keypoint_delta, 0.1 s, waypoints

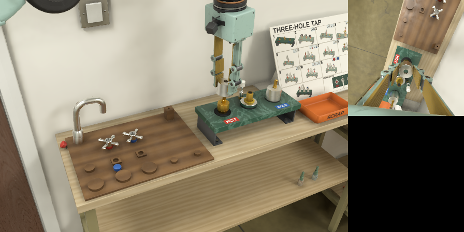R 163 537 948, 4 100 3, -59 0 81, 50. Camera 720, 0 57 82, 100 -1 0

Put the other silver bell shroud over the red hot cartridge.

R498525499496499511509499493
